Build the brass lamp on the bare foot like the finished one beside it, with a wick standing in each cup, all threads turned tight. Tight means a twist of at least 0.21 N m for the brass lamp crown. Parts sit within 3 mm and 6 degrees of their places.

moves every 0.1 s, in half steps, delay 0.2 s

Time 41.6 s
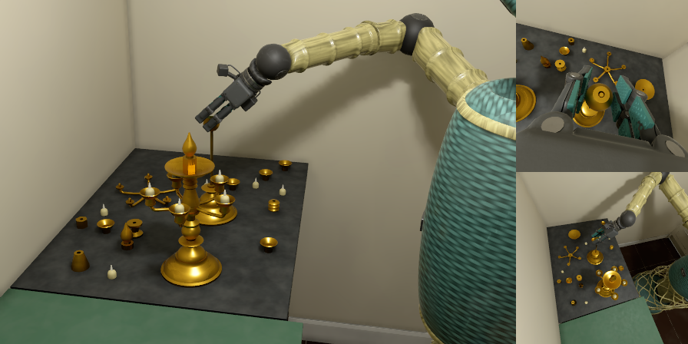C525 R468627600430570517523500597042e609578655

R500574498
R502576498
R502576498
R502572498e491540506
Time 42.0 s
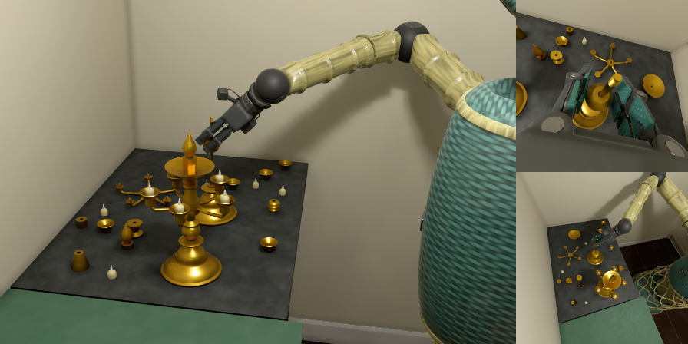C525 R468641600430570517523500597042e607582656

R502564498498500500500
R502556498
R502542498
R502532498
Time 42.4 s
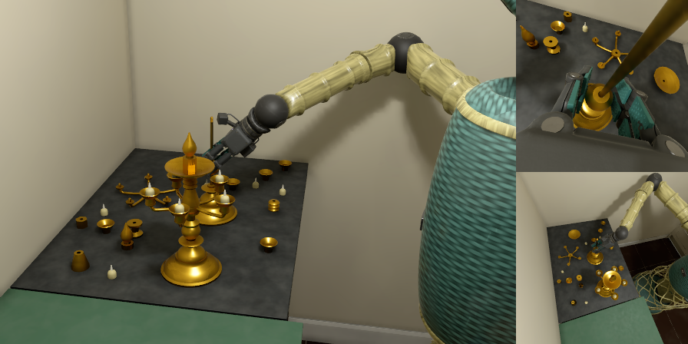C525 R468657600430570517523500597042e605590656

R502522498
R502514498500500500516
R500504498
hold
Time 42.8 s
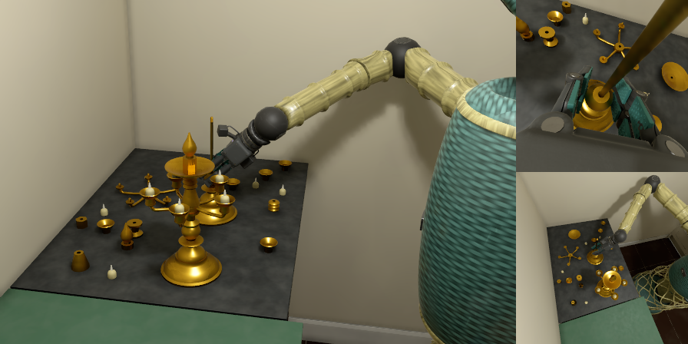C525 R468664600430569517523500597047e604594657

hold
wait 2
R504496497
R510494496
R517488495
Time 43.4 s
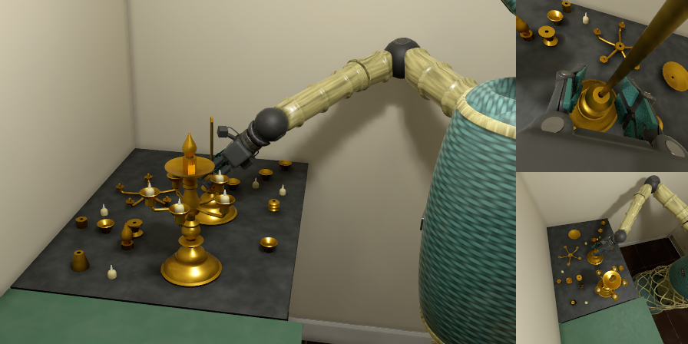C525 R468664600430570516523500597058e604594657

R525482492
R532478487
R535476480
R533474464500496500500
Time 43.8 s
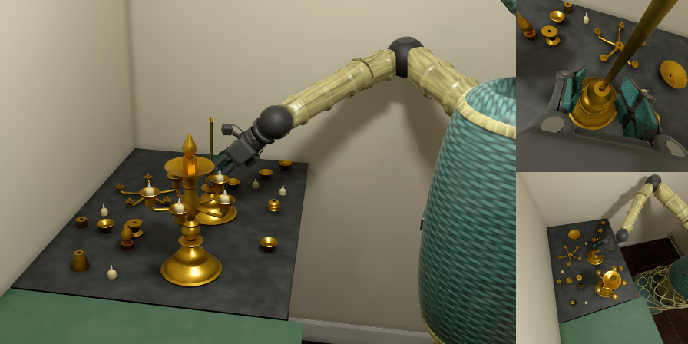C525 R472662599430569516523500597058e607593657

R527478453
R510490448500494498500
R487502445500492498497e460498490
R461518445500490500500e437508484
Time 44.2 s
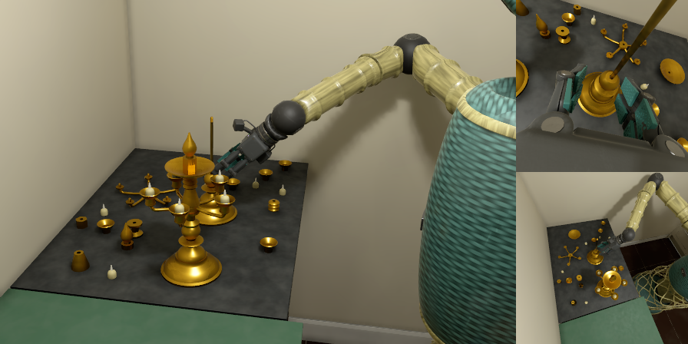C525 R479656590430569515521500598058e608590657

R441532449500490500496e422510478
R420542458500490500500e410516472
R404548467500490500500
R391548475500492500500
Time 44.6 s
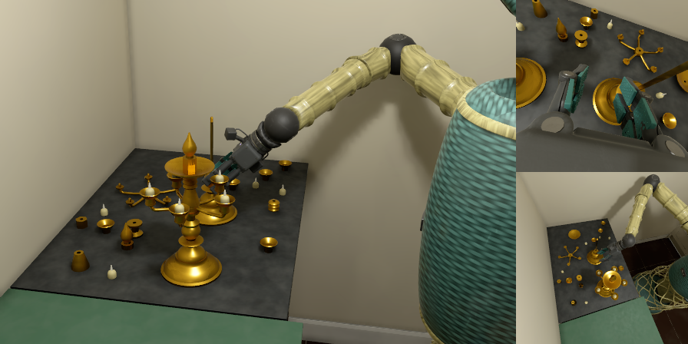C525 R470661579429570510514500599053e592592653

R387544476500492502500
R393536477500492502500
R401528477500494500500
R416518479500494500500
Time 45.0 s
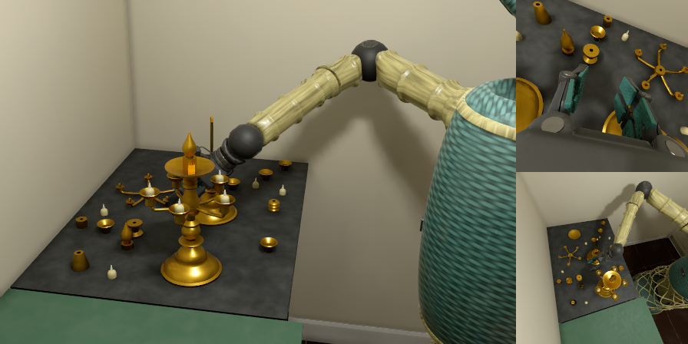C525 R446671573429570505507500600053e572596643

R432510480500496502497
R451504486
R466500489498498502500e477514485
R483500495
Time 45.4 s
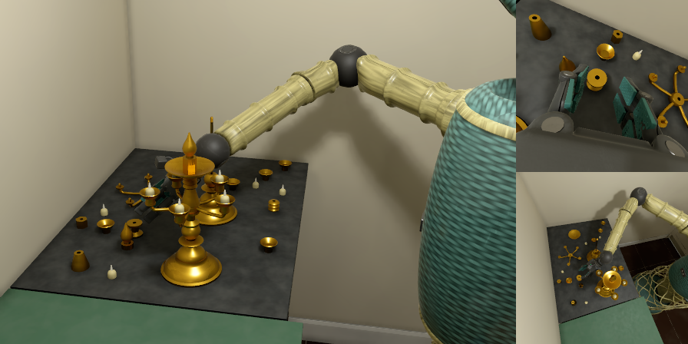C525 R429675568429570503504500600051e559597635

R496500501500500500500
hold
hold
hold
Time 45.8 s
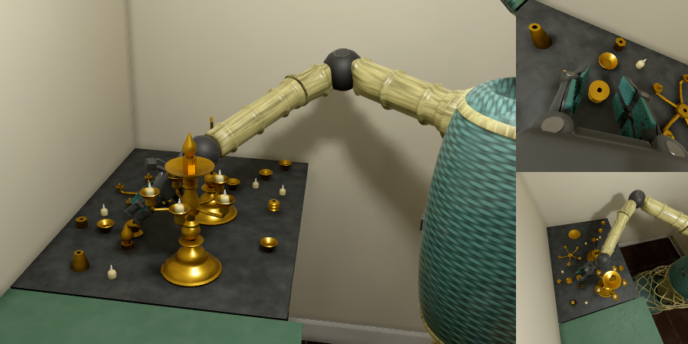C525 R426675567429570502503500600050e558599635

hold
hold
R496502499
R492506499
R488514500
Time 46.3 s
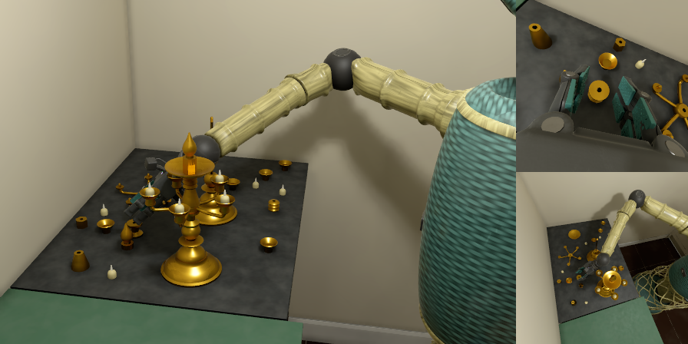C525 R425675567428570502503500600050e558599634

R484520503
R484526501
R486526500
R492520499
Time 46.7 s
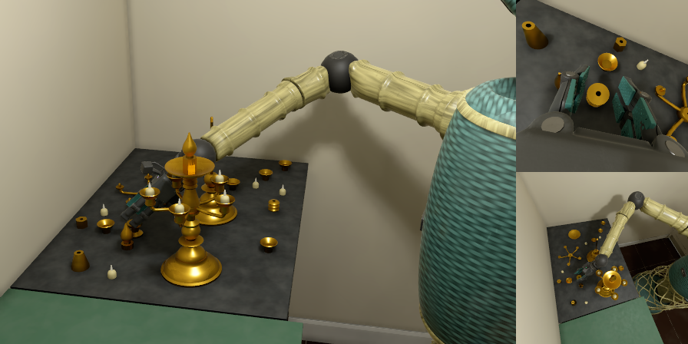C525 R422679568428570502503500600050e556600633

R496512501
R500506500
R500502500
hold
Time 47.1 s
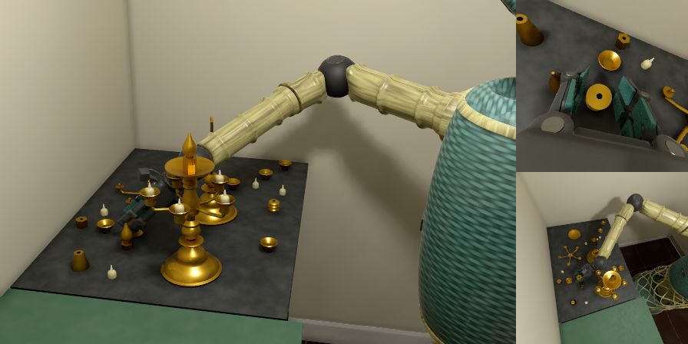C525 R421683568429570502503500600050e554603632

R500500500500500500478
hold
hold
hold
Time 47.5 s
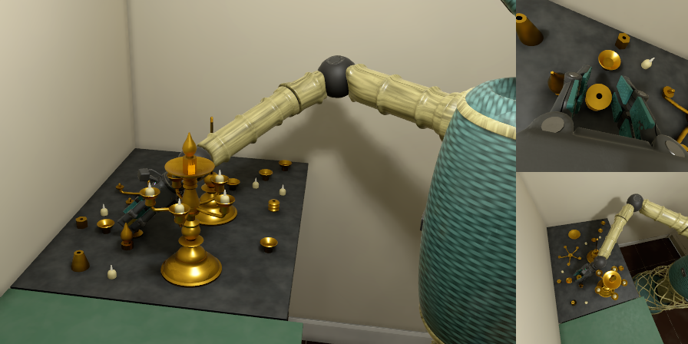C525 R421683568428570502503500600038e554603632

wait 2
R500496498
R502488500
R507474505
R514460512
R521444519
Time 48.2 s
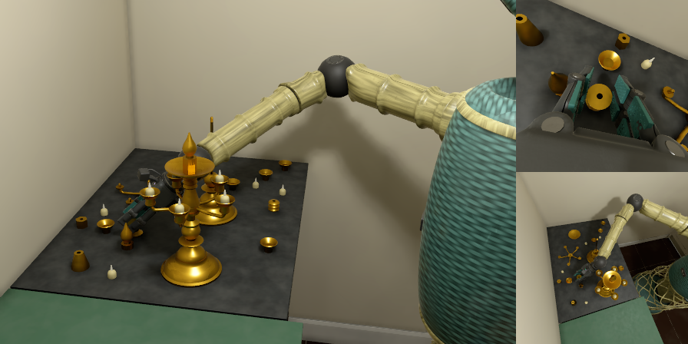C525 R421682568429570502503500600038e555603632

R530434522
R541420526500504500500
R551410528500506500500
R563402526500508500500e564448530
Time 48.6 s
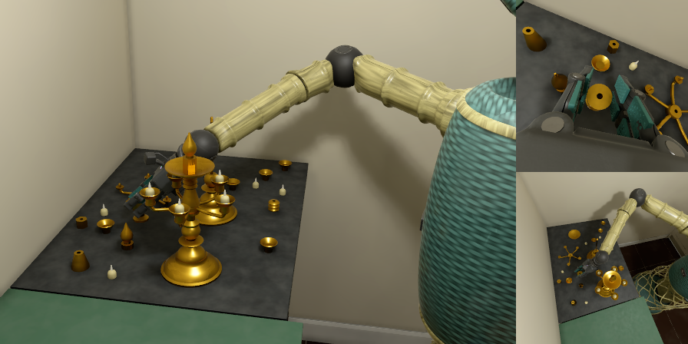C525 R427669572428570503504500600038e563593638

R569400523500510500500e568450530
R574398521500514500500e567450526
R578398518502516498500e566448522
R582404517502518498500
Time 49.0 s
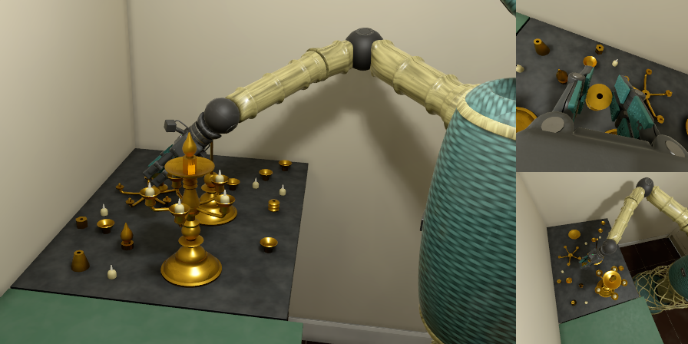C525 R441648578428569507511500599038e578581644

R584406519500522500500
R585410525500526500500
R582416529500528498500
R574426531500528498500
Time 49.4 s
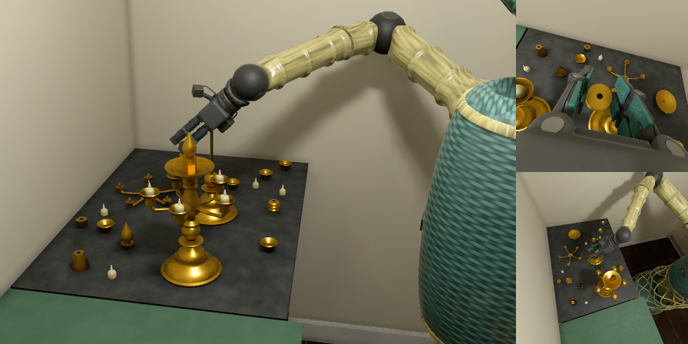C525 R459627583430569518525500597038e593571648

R564440530502524498500
R553454530502522498500
R541464526500518500500
R527476518500514500500
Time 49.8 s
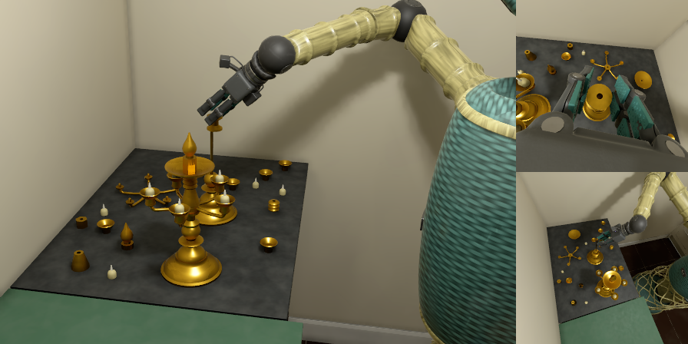C525 R474612590435570531543500590038e604565650

R516486510e508500501
R507492503502504500500
hold
hold
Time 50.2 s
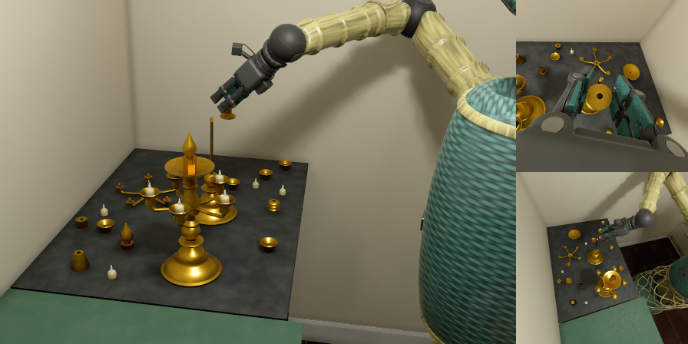C525 R480608593438570536550500586038e607564650

hold
R494498501
R487498506
R476500512
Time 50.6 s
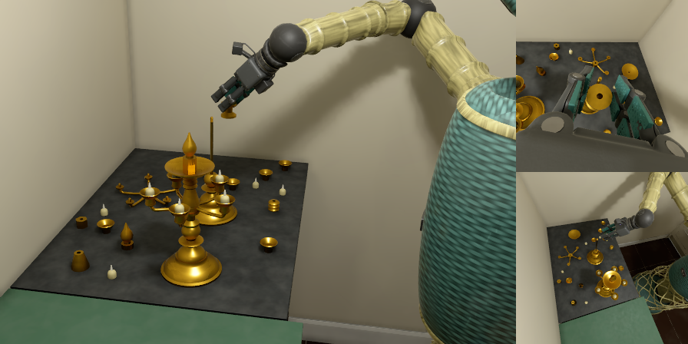C525 R480608594438569537551500586038e607564650

R468502517
R463502520
R465502520
R474506514
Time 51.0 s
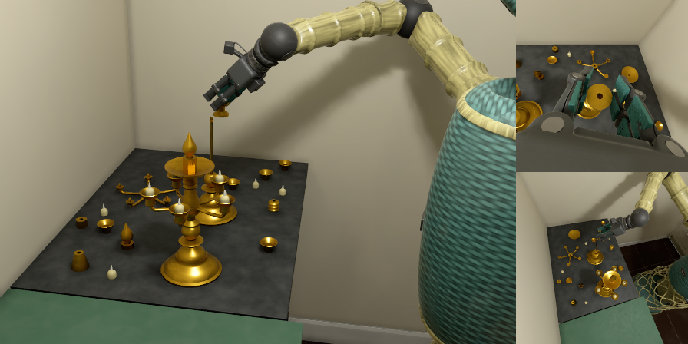C525 R473608597438570537551500586038e603564649

R483508509
R490508504
R498508500
R502508498
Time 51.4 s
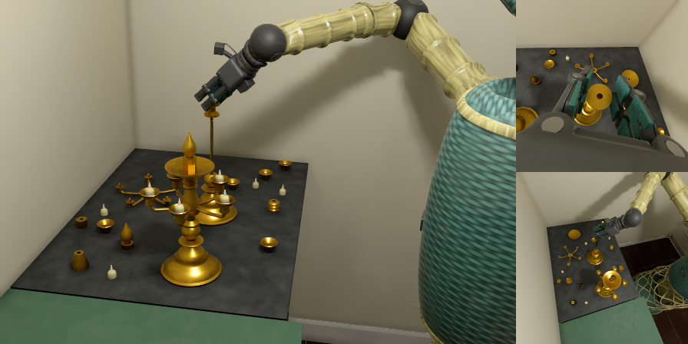C525 R468610600438570537551500586038e601565649

R502508498
R500508498
R500506498
hold
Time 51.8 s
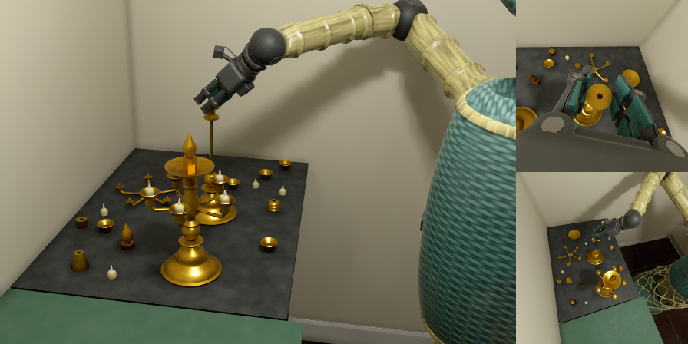C525 R468612600438570537551500586038e601566649

hold
hold
R500504500
R500510500
R500520498
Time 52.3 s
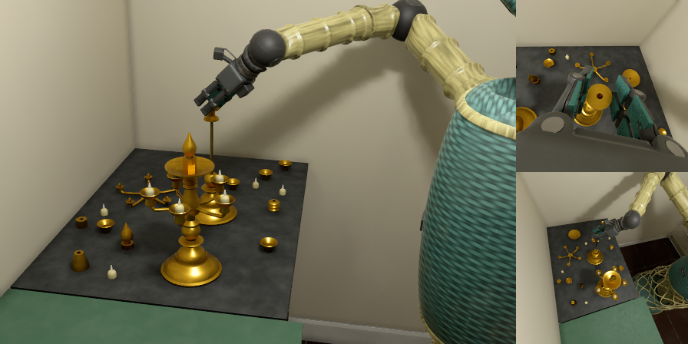C525 R468613600438570537551500586038e601566649

R500528498
R500544498e493526507
R500552500
R502564498
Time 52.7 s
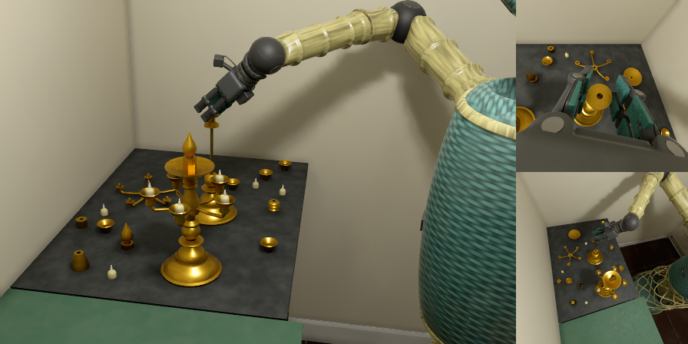C525 R468620600438570537551500586038e600569650

R502570498
R500576498
R500572498498500500500
R502566498
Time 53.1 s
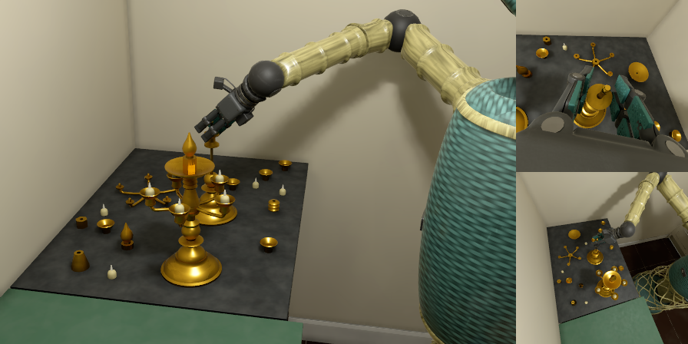C525 R468633600438569537551500586038e598574651

R502556498
R502544498
R502534498
R502522498
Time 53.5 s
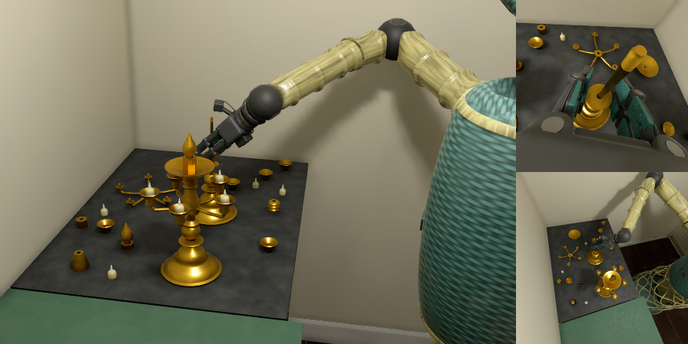C525 R468648600438570536551500586038e595581652

R500512498500500500517
hold
R500500500
hold
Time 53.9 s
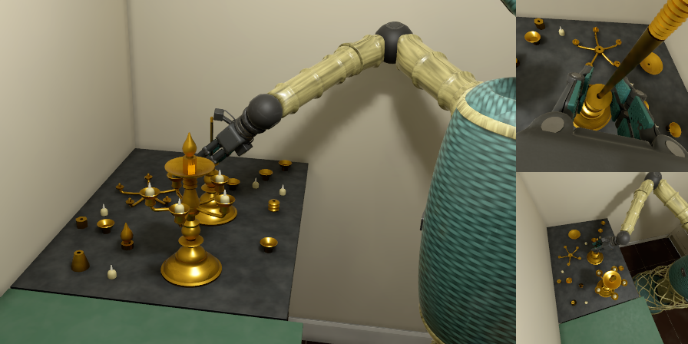C525 R468652600438570536551500586054e594582652

hold
hold
hold
R503496495
R507494495
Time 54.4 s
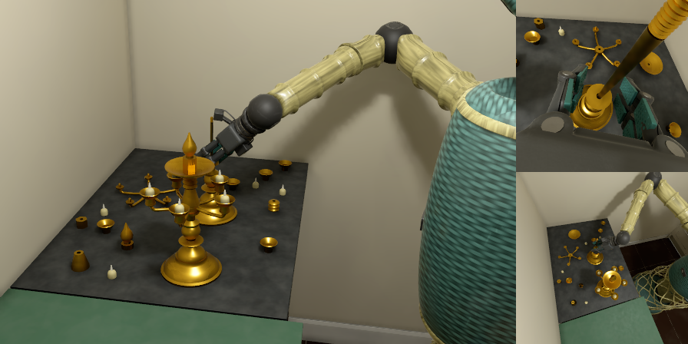C525 R468652600438570536551500586055e595582652

R511488492
R513480492e511498502
R507466493500498500500
R498456498500496500497
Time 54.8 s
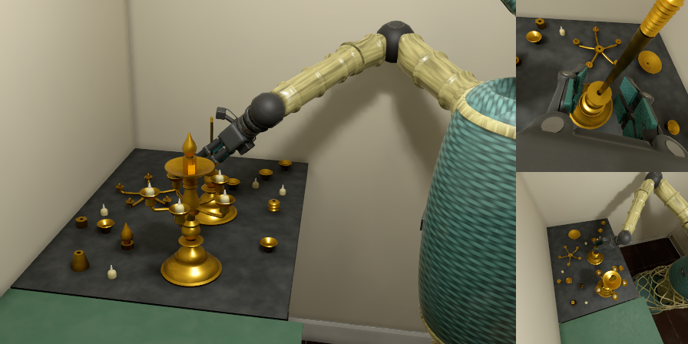C525 R471649599438570536551500586055e596582652

R485442506500494500500
R474434514500492500500
R459426523500490500500
R446428531500488500500
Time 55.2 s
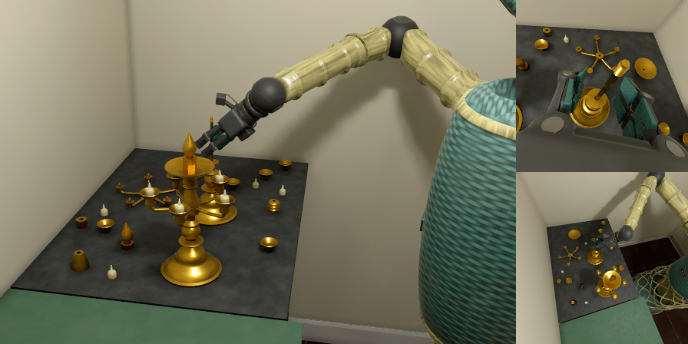C525 R468637600437570534547500588055e599577652

R437444538500484500497
R434462543500480500500e494502499
R436488545500480500500
R436516545500480502500
